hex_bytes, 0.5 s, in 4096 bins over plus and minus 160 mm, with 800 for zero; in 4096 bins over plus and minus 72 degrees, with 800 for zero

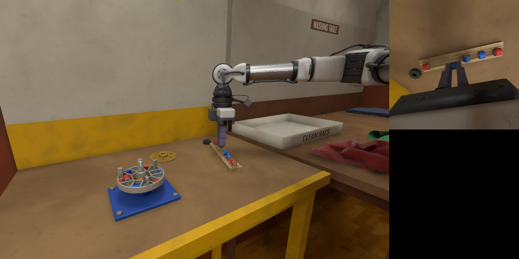R 91 213 623, 0 100 0, 18 0 -98, 13. Base. Camera 265, 0 26 96, 100 0 0

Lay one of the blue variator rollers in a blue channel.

419A82623807807946EB3800800800
